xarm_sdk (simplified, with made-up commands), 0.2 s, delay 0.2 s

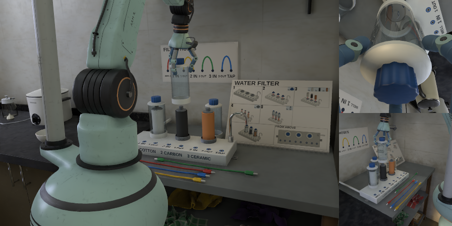R 487 224 351, 3 14 -99, -77 64 7, 73, tips 0 -44 146, 39 22 146, -39 22 146. Base. Camera -372 -605 495, 66 70 -27, 71 -70 -6
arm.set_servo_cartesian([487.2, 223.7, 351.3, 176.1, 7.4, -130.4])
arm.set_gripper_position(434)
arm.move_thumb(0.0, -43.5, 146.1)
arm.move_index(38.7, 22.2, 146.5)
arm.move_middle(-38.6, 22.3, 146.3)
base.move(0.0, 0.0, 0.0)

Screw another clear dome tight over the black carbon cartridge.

arm.set_servo_cartesian([487.6, 222.8, 332.8, 176.1, 7.5, -130.4])
arm.set_gripper_position(346)
arm.move_thumb(0.0, -14.4, 136.9)
arm.move_index(0.8, -0.1, 129.1)
arm.move_middle(-1.0, 1.0, 129.8)
base.move(-0.1, -0.1, 0.0)
